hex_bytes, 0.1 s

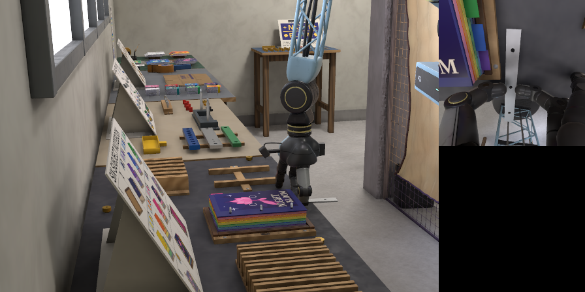R 193 522 1399, 0 100 1, -8 -1 100, 14, tips 0 -22 158, 30 117 163, 0 16 160, -30 115 165. Camera 526, -1 26 97, 100 2 0

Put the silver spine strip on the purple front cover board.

800800800800800800FFF80080D8018007EB8098007F37F48007EC80D
